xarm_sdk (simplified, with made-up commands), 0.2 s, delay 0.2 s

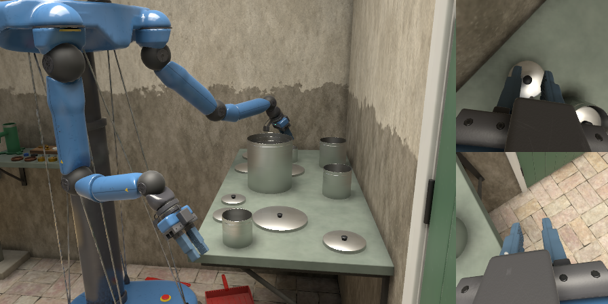R 529 -253 42, 67 -6 -74, -8 -100 0, 30. L 405 837 86, 32 41 -85, 79 -61 0, 30. Base. Camera 1034 -1028 584, -45 85 -28, 89 46 -3
right.set_servo_cartesian([529.1, -252.5, 42.3, 179.9, -42.0, -4.8])
right.set_gripper_position(268)
left.set_servo_cartesian([405.2, 837.3, 86.0, 180.0, -31.7, 52.1])
left.set_gripper_position(274)
base.move(0.0, 0.0, 0.0)

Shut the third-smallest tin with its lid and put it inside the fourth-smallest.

right.set_servo_cartesian([529.2, -252.5, 36.7, 179.9, -42.0, -4.8])
left.set_servo_cartesian([405.3, 837.4, 80.4, 180.0, -31.7, 52.1])
base.move(0.0, -0.1, 0.0)
